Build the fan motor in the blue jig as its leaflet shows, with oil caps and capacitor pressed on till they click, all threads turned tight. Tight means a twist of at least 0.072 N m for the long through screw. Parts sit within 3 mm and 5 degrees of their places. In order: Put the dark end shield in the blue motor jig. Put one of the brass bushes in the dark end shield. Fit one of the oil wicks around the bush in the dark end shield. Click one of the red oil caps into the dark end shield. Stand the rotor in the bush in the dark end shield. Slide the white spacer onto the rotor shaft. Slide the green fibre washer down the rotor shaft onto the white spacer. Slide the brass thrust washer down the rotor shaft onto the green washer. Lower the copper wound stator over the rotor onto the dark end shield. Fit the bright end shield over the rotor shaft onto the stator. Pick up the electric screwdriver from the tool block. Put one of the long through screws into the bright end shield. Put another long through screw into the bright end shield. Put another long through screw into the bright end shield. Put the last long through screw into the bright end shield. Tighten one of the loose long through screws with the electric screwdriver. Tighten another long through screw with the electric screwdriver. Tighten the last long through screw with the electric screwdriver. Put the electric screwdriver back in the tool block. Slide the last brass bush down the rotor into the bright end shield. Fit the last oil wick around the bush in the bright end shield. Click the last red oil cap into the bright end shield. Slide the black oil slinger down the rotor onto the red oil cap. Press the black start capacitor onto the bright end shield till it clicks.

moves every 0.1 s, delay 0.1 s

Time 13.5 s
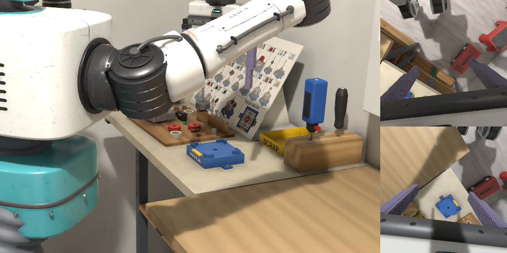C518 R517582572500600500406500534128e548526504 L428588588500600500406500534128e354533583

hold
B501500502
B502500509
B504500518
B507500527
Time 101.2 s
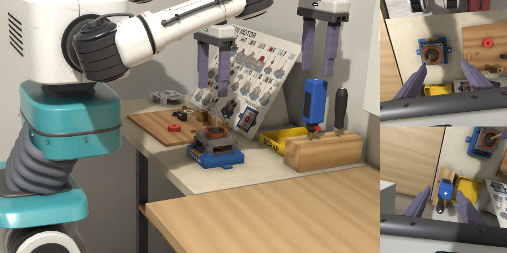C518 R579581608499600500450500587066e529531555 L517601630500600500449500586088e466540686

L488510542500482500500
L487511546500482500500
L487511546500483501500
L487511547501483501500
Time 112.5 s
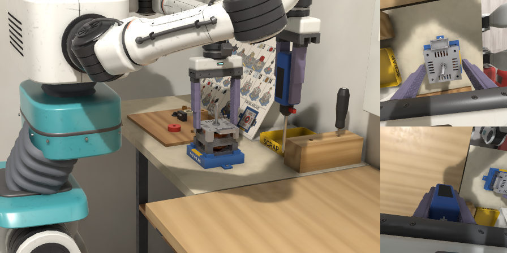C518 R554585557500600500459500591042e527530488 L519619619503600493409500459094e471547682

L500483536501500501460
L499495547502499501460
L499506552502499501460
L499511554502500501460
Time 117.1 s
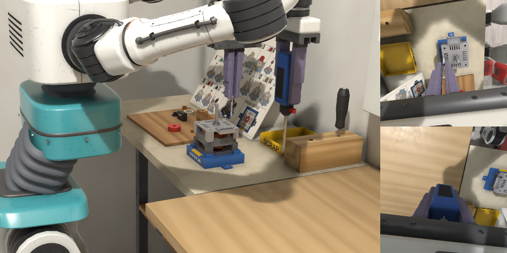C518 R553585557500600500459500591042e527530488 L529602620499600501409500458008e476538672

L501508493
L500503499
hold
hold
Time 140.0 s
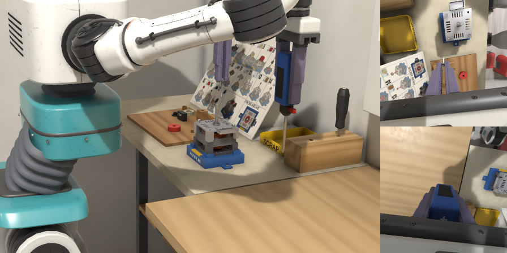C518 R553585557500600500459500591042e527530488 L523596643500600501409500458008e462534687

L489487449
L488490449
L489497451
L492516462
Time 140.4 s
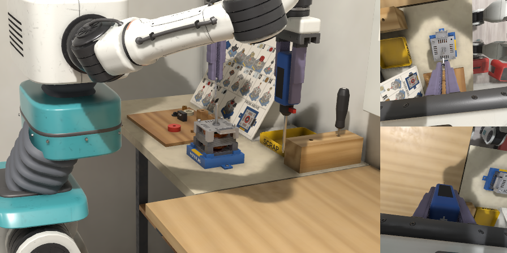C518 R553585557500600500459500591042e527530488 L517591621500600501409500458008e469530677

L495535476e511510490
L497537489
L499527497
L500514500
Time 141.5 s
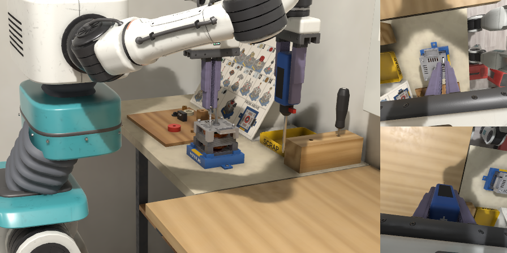C518 R553585557500600500459500591042e527530488 L515605609500600500409500458008e475534672

hold
L500500500
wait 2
L499503499
L499507499
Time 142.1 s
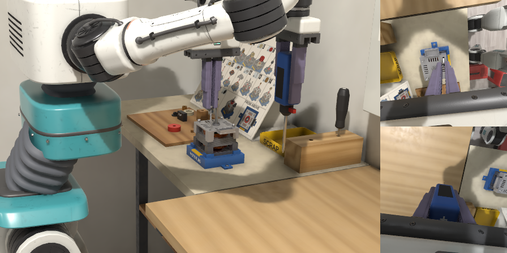C518 R553585557500600500459500591042e527530488 L515605609500600500409500458008e475534672

L499508500
L499507500
hold
L500501500
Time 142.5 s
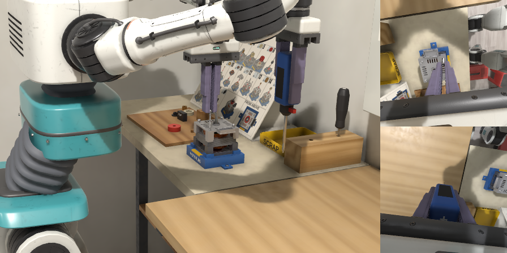C518 R553585557500600500459500591042e527530488 L515608609500600500409500458008e475536672

hold
hold
L500507500
L500515500
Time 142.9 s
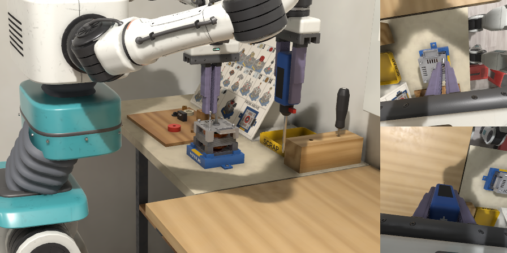C518 R553585557500600500459500591042e527530488 L515609609500600500409500458008e475536672

L500520500
L500520500
L500516500
L500510500
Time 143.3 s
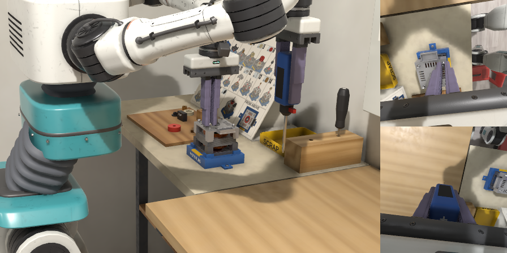C518 R553585557500600500459500591042e527530488 L515617609499600500409500458008e476540672

L500505500
hold
hold
L499501500500500500510
L499501500500500500507
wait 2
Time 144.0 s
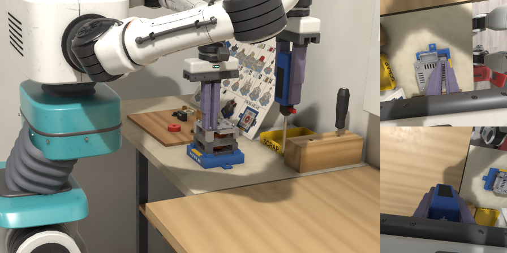C518 R553585557500600500459500591042e527530488 L515619609500600500409500458008e477541672

hold
hold
L500499500
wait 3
L500489500
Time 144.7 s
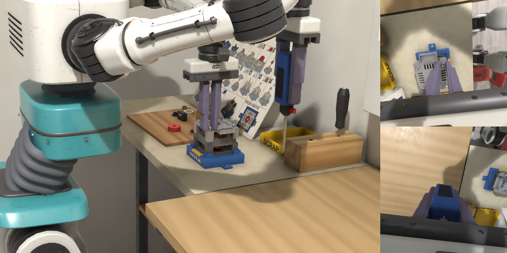C518 R553585557500600500459500591042e527530488 L515619609500600500409500458015e477541672

R499499501 L500477501
R496499508 L500464503
R493499518 L498457507
R489499530 L496466520500503500500
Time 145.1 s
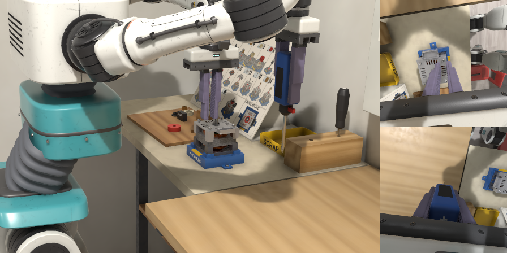C518 R553585558500600500459500591042e527530489 L515610609500600500409500458015e475537673

R485499539 L495483531500506500500
R483499544e508489534 L495497534500511500500
R482499545e506488537 L495506532500516500508
R482499545e505490538 L494512538500518501500
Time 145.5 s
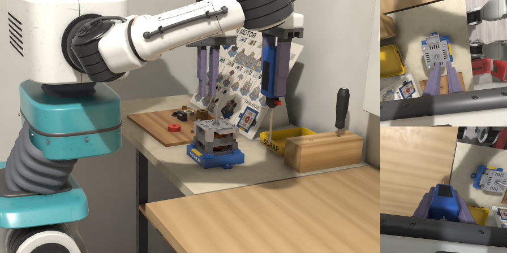C518 R548585571500600499459501591042e531526501 L513600619500600500407500464015e468534681

R482499545e503492539 L493515546500517501500
R482499546e501494541 L492517551501517500500
R482499545e499495541 L491517551501517500500
R483499544e497496541 L492516550500517500500
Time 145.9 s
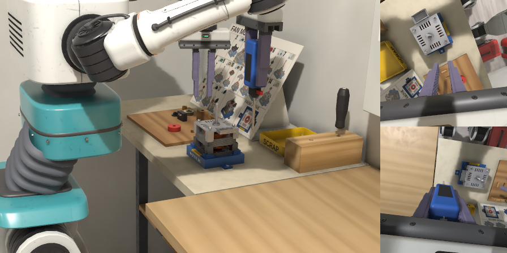C518 R540585591500600499459501591042e533523520 L511606637500600499401500489023e457540693

R484499541e495497539 L493516550500517500500
R487499532e494498530 L492516550501517500500
R491499522e495499520 L492516550501517500500
R496499511e498500509 L492516550501518500500
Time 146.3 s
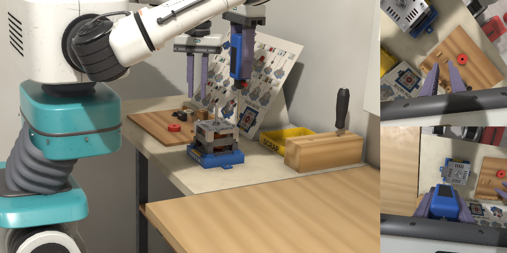C518 R532585612500600499459501591042e531521537 L507614662500600499402500519023e443546703

Re500500502 L492516550501518500500
L492516550501517500500
L492516550500517500500
L492516551500517500500
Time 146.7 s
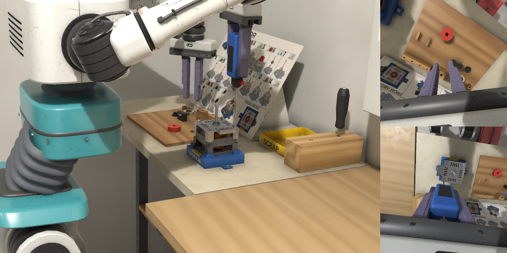C518 R531585614500600500459500591042e530521539 L504621684500600500410500544023e432550707

L492516551501517500500
L493515549501517500500
L493514547501517500500e493503501
L494512538501514500500e496501500
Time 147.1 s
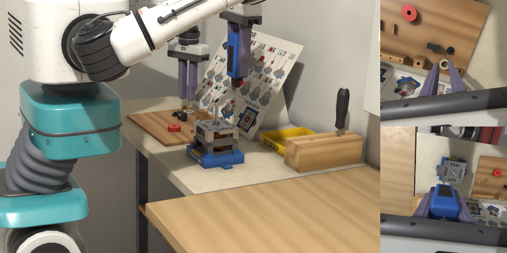C518 R531585614500600500459500591042e530521539 L500628707500600499425500566023e426553709

L496508526501509499500
L498504513501505500500
hold
hold
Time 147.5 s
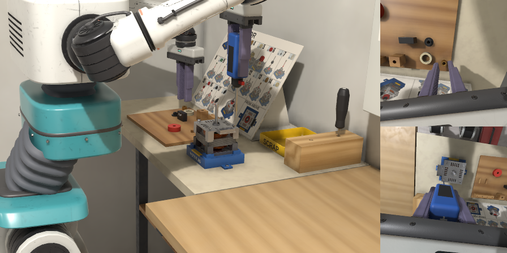C518 R531585614500600500459500591042e530522539 L498632719500600500435500576023e425554709

hold
hold
R498503500 L500500500500502499500
R497508500 L500500500500505500500
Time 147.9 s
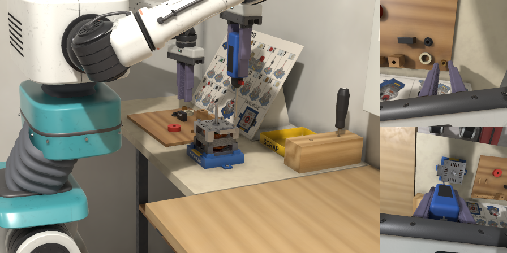C518 R531585614500600500459500591042e530521539 L498632719500600500436500577023e425554709

R498509499 L500500500500506500500
R500508500 L500499500500505500500
R500508500 L500499500500503500500
R500508500 L500500500
